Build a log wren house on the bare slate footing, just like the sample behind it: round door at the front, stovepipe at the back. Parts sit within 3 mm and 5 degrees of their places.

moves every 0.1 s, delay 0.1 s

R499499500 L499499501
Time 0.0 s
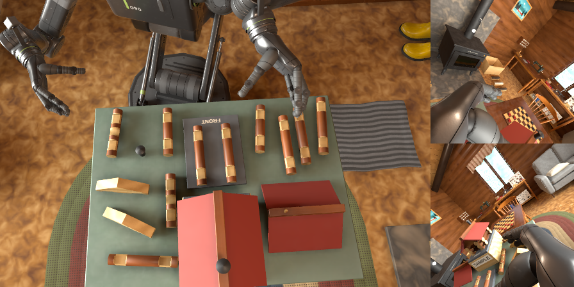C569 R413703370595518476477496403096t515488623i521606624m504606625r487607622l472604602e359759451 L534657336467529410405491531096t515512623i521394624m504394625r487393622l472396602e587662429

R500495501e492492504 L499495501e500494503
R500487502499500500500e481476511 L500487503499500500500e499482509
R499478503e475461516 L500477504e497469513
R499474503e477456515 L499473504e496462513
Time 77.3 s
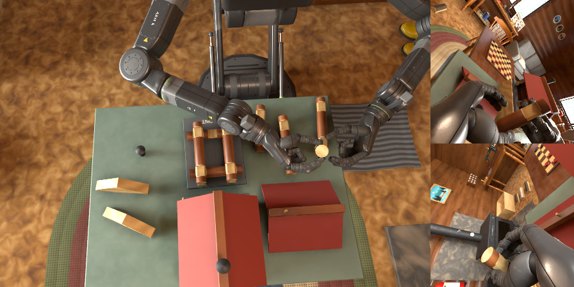C569 R569703325599491506509537408024t514526624i524565625m506565625r490543556l478542551e455709390 L580713331402502482482469593041t515482624i524425625m507424626r490460566l479461559e670708427

L486499498
L493499500
L497498501
hold
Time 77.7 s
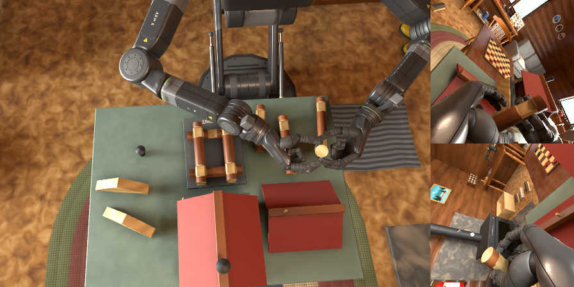C569 R569703325599491506509537408024t514526624i524565625m506565625r490543556l478542551e455709390 L576713330402502482482469593041t515482624i524425625m507424626r490460566l479461559e666712424

hold
Lt500497500i500503500m500503500
Lt500495500i500505500m500505500
Lm500505500
Lt500496500i500505500m500506500
Lt500496500i500505500m500506500
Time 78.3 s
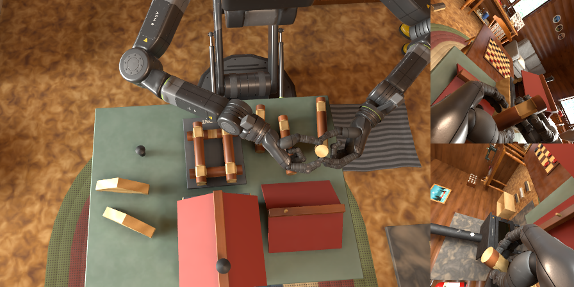C569 R569703325599491506509537408024t514526624i524565625m506565625r490543556l478542551e455709390 L576713330402502482482469593033t515478624i524429625m507429626r490460566l479461559e666712423

Lt500496500i500505500m500506500
Lt500496500i500505500m500506500
Lt500497499i499502499m500502499
Lt501489497i499504498m499504497r500500498l500500498
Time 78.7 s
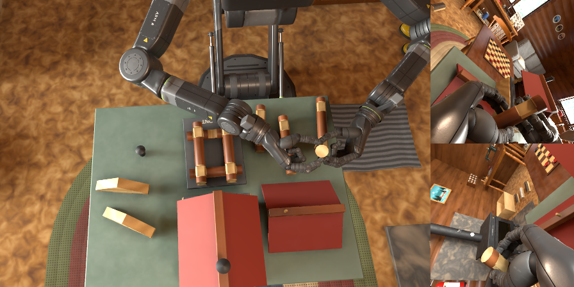C569 R569703325599491506509537408024t515526624i524565625m506565625r490543556l478542551e455709390 L576713330402502482482469593026t515476625i524434626m507434626r490460566l479461559e666712423

Lt501482495i499507498m499507496r500500497
Lt501481495i499508498m499508497l501500497
Lm500509497r500500497
Li499509498r500500497l501499498
Lr500500497l500500498
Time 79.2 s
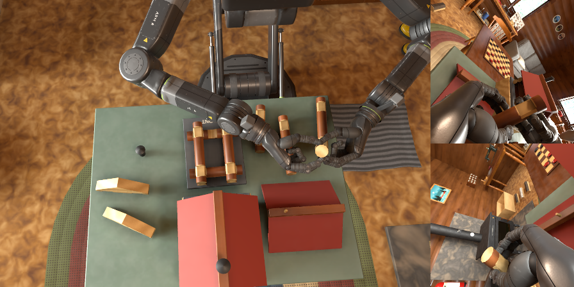C569 R569703325599491506509537408024t515526624i524565625m506565625r490543556l478542551e455709390 L576713330402502482482469593024t515474624i524434625m506434625r490460563l479461556e666712423

Lr500500497l500500498
Lr500500497l500500498
hold
Lr500499497l500499498
L498499502
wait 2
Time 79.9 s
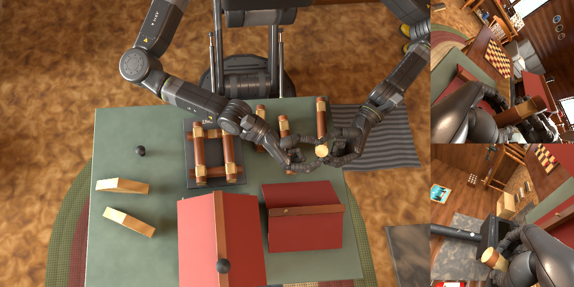C569 R569703325599491506509537408024t515526624i524565625m506565625r490543556l478542551e455709390 L576713330402502482482469593024t515474624i524434625m506434625r490459557l479460552e666712424

Lr499499499l500499499
hold
Rt501509498i499496499m500495498
Rt500501500i500499500m500499500 L499499501r500498499
Rt500499500i500501500m500501500
Rt500499500i500502500m500502500
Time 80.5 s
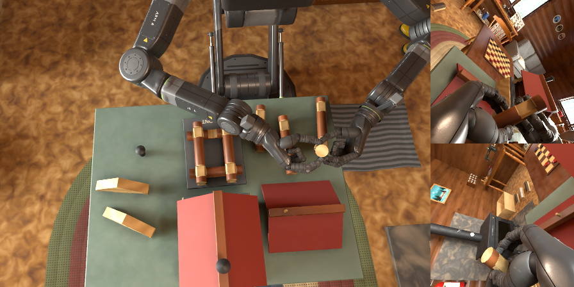C569 R569703325599491506509537408025t514525624i523565625m506565625r490543556l478542551e455709390 L575713330402502482482469593024t515474624i524434625m506434625r490458556l478459551e666712424

Rt500499500i500503500m500503500
Rt500498500i500503500m500503500
Rt501492500i500509500m500509500r500498504l501498502
Rt501493500l500499503
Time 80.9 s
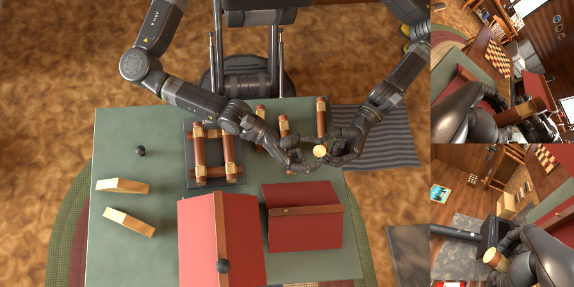C569 R569703325599491506509537408030t514523624i524568625m506568625r490543556l478542551e455709390 L575714330402502482482469593024t515474624i524435625m506434625r490457556l478459551e666712424

Rt501496500r500498507l501498506
Ri500503500l500500504
Rr500500504l500500502
Rr500500502l500500502
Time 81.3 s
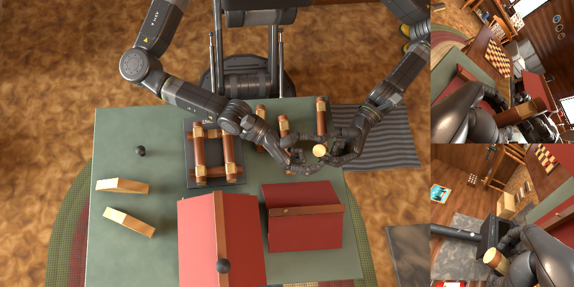C569 R569703325599491506509537408044t515517624i523576625m506576625r490541562l479540556e455709390 L575713330402502482482469593024t515474624i524435625m506434625r490457556l478459551e666712424

R493499501r500500502 L504499502
R482500500r500500502 L514499505e511486507
R470499500498500503500l500500501 L509500508500501496500e510485505
R461497500496500509500 L490503511499503489500
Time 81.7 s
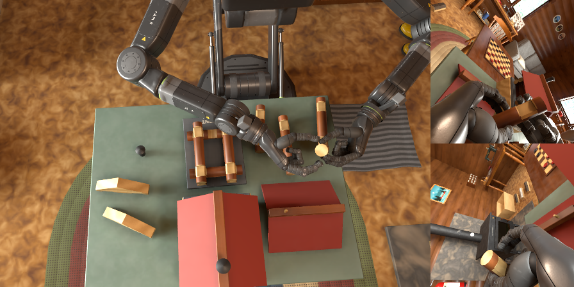C569 R566703325599491506509537408045t515517624i524577625m506576625r490541565l478540558e452708391 L578714331402502482482469593024t515474624i524435625m506434625r490457556l478459551e668710425

R459494499495499513500 L473506513499505484500
R462492498494499516500l500499501 L468506512501507483500
R466491499492499518500 L469505510502508483500
R468490499492499518500e483476509 L470505509502509483500
